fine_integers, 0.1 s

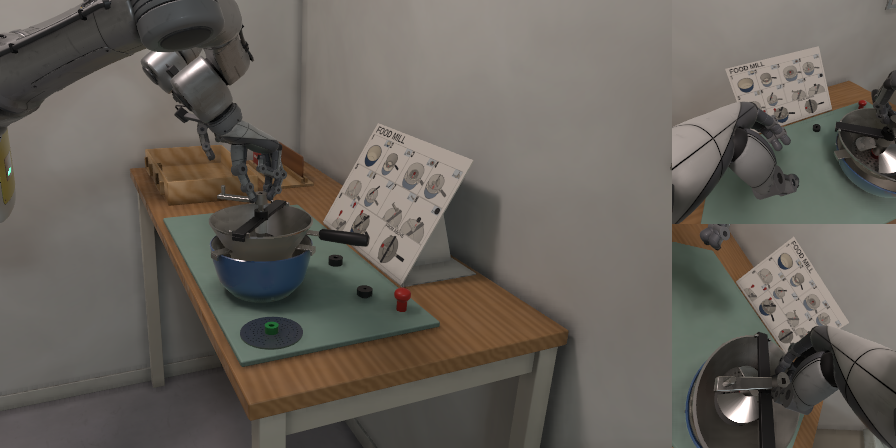R 560 -165 212, 5 -20 -98, 96 28 -1, 16, tips 16 35 134, 25 68 135, 6 66 135, -11 47 60. L 553 67 239, 0 -42 -91, -100 0 0, 45, tips 14 -20 134, 25 -81 135, 7 -81 135, -11 -43 71. Base. Camera 220 -1248 560, 40 85 -34, 91 -41 4
55963,-16536,21188,17822,23791,-1935,1597,1602,3489,13360,2506,6825,13506,587,6586,13472,-1091,4686,6038,55315,6693,23886,19761,-19831,4321,4470,1362,-2019,13368,2528,-8126,13538,705,-8091,13525,-1069,-4333,7100,0,0,0

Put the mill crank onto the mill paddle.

55966,-16475,20424,17821,23795,-1918,120,1400,5980,12369,2376,5456,13029,571,5514,13040,-1089,4617,6071,55316,6698,23886,19763,-19831,4318,4494,1325,-2004,13365,2525,-8130,13536,708,-8095,13521,-1062,-4347,7084,-2,0,-3
